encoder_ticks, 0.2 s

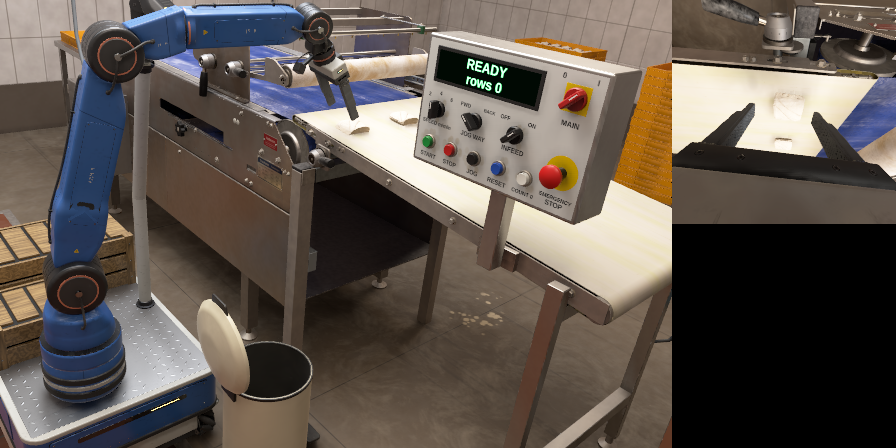R joints -78 9 79 10 63 -8, 388 671 988, -5 51 -86, -99 8 10, 104. Camera 1664 -463 1437, -67 60 -43, 64 77 8
1161,2146,2945,2158,2769,1956,104

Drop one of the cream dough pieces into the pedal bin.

1151,2170,2913,2156,2771,1968,104
